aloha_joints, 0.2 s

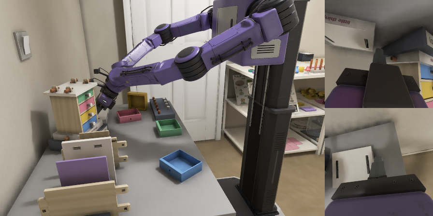R joints 76 29 74 68 32 47 57, 704 -182 48, 64 0 -77, 0 -100 0, 0. L joints 61 0 101 46 10 62 45, 703 3 48, 64 0 -76, 0 100 0, 0. Torso joints 792. Base. Camera 520 936 428, -12 -92 -36, -99 14 -3
[1.069, 0.007, 1.761, 0.810, 0.166, 1.088, 0.785, 0.00, 1.327, 0.504, 1.287, 1.193, 0.567, 0.818, 0.988, 0.00, 0.792, 0.000, 0.000, 0.000]

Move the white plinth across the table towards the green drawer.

[1.047, -0.047, 1.763, 0.711, 0.165, 1.021, 0.803, 0.00, 1.289, 0.465, 1.287, 1.138, 0.547, 0.789, 1.015, 0.00, 0.792, 0.000, 0.000, 0.000]
